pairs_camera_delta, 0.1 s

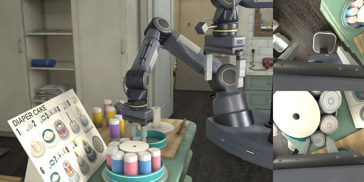R 6 177 1302, 2 97 23, -74 -14 65, 40. L 238 -32 987, 2 97 23, -50 -19 85, 110. Base. Camera 576, -2 -97 -23

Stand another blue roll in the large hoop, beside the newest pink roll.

R: position x=+0 y=+0 z=+0 rotation rx=-0.1 ry=+0.0 rz=+0.1 grip=+10 | L: position x=+0 y=+0 z=+0 rotation rx=+0.1 ry=+0.0 rz=+0.0 | base forward=+0 left=+0 turn_left=+0.0
